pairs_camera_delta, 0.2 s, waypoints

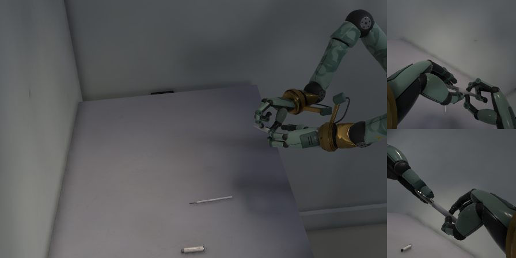R 162 3 1551, -50 84 -23, -68 -54 -49, 1, tips 15 29 91, 16 46 92, 5 38 52. L 198 5 1500, -44 -19 88, 85 -39 35, 22, tips 13 -22 105, 17 -57 106, 4 -57 105. Camera 1022, -8 -86 -50

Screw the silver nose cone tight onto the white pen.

R: position x=+0 y=+0 z=+0 rotation rx=+0.0 ry=+0.1 rz=+0.1 grip=-1 thumb thumb_x=+1 thumb_y=+7 thumb_z=-3 index index_x=+1 index_y=-7 index_z=-4 middle middle_x=+0 middle_y=+0 middle_z=+0 | L: position x=-1 y=-1 z=-1 rotation rx=+7.6 ry=+3.1 rz=-15.0 grip=+1 thumb thumb_x=+0 thumb_y=+0 thumb_z=+0 index index_x=+0 index_y=+0 index_z=+0 middle middle_x=+0 middle_y=-1 middle_z=+0
